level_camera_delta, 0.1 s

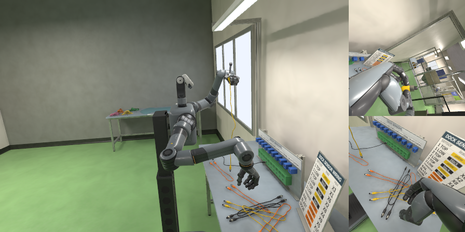R 300 605 1011, -37 91 18, 90 31 31, 24, tips 17 26 124, 25 67 125, 6 67 125, -14 67 121. L 357 104 1479, -68 -4 -73, -67 -37 65, 1, tips 15 -33 108, 25 -56 109, 6 -45 64, -14 -43 56. Base. Camera 849, -2 22 98, 100 9 0

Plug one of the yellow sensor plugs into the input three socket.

R500500500500500500501t500500500i500500500r500500500 L500500500500500500499t502494498i499506497m500500500r500500500 B500500500
